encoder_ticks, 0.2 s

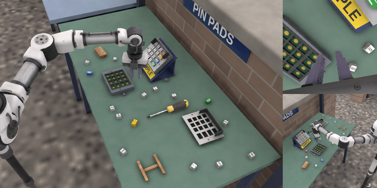R joints -69 99 92 77 -99 -89 -76, 765 311 65, 2 0 -100, 93 -36 2, 24. Torso joints 630. Base. Camera 572 -576 913, 16 66 -73, 97 -23 1
1258,3171,3096,2922,927,1038,1180,24,630,0,0,2048

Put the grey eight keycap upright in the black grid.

1295,3160,3090,2959,936,1035,1351,24,629,0,0,2048
